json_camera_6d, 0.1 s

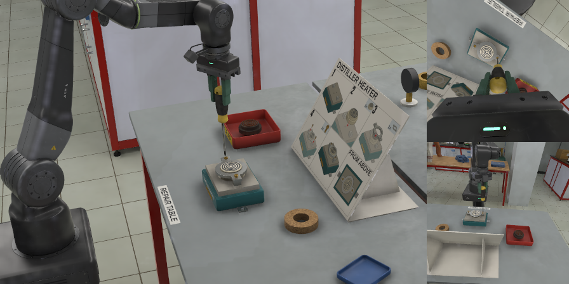R 18 -114 1856, 7 88 47, -74 -27 62, 31. Base. Camera 1007, -7 -89 -46
{"arm": {"position": [0.018, -0.114, 1.856], "rotation": [-0.674, 0.389, -0.628, -0.735, -0.269, 0.622], "gripper": 0.031}, "base": [0.000, 0.000, 0.000]}

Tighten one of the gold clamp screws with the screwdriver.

{"arm": {"position": [0.021, -0.114, 1.855], "rotation": [-0.242, 0.467, -0.850, -0.968, -0.056, 0.245], "gripper": 0.000}, "base": [0.000, 0.000, 0.000]}
